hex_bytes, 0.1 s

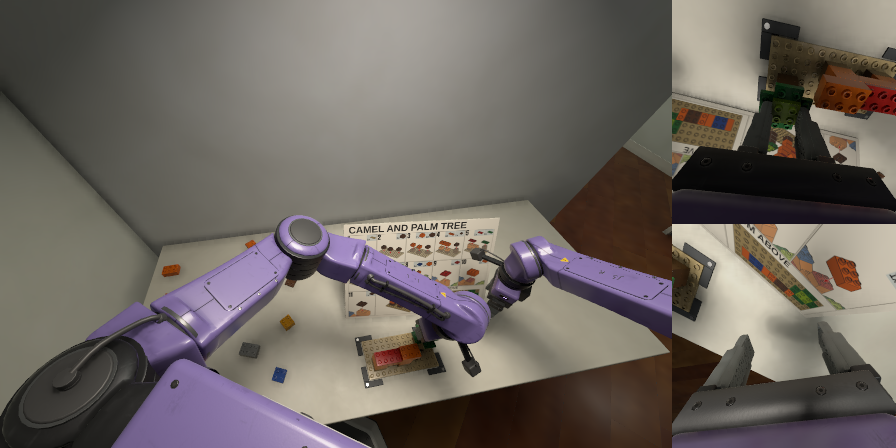R 408 656 292, 0 100 0, 58 0 82, 80. L 235 685 220, -3 98 17, -98 0 -17, 31. Base. Camera 1537, 0 76 65, 100 0 0

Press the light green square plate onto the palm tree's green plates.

80080080080080080025D8008008008008008007B4800800800
